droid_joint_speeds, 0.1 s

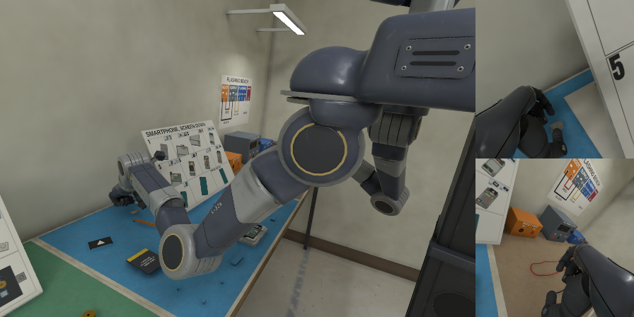R joints 86 34 -82 120 4 -74 41, 482 -359 120, 32 -12 -94, 82 -46 34, 22, tips 17 21 106, 17 72 108, 6 44 75, -10 40 66, -21 39 60. L joints 21 43 -30 63 26 -60 21, 672 191 23, 6 -34 -94, -98 -18 0, 13, tips 17 -27 106, 18 -67 108, 6 -44 74, -10 -40 66, -22 -39 59. Torso joints 567. Base. Camera -62 542 434, 64 -72 -28, -73 -68 8

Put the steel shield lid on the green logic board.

[0.00, 0.00, 0.00, 0.00, 0.00, 0.00, 0.00, 0.77, 0.000, 0.000, 0.000, 0.000, 0.000, 0.000, 0.000, 0.000, 0.000, 0.000, 0.000, 0.000, 0.000, 0.000, 0.000, -0.01, -0.02, 0.00, 0.01, -0.02, 0.01, 0.02, 0.86, 0.000, 0.000, 0.000, 0.000, 0.000, 0.000, 0.000, 0.000, 0.000, 0.000, 0.000, 0.000, 0.000, 0.000, 0.000, 0.000, 0.000, 0.000, 0.00]
